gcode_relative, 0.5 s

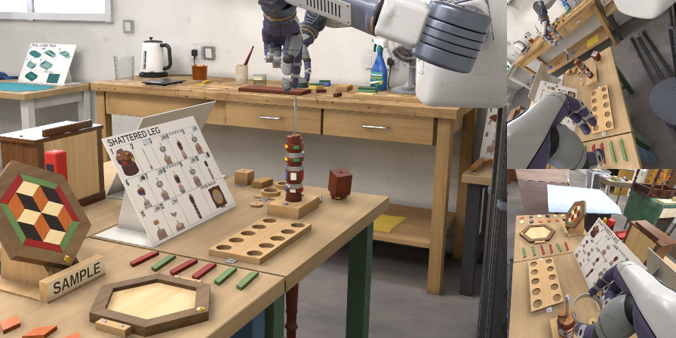R 444 -375 372, -22 39 -89, 87 49 0, 28, tips 15 16 124, 15 74 126, 6 45 63, -10 43 55, -22 41 50. L 401 332 434, 0 0 -100, 3 100 0, 31, tips 13 -24 124, 21 -74 125, 4 -67 125, -10 -42 57, -22 -41 51. Base. Camera 282 1686 587, 13 -96 -23, -99 -14 0

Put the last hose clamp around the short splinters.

T1 G91 G1 X-1.0 Y45.7 Z-40.1 A-0.3 B0.0 C0.8 S12.9
T2 G91 G1 X0.0 Y0.0 Z0.0 A0.0 B0.0 C0.0 S31.3
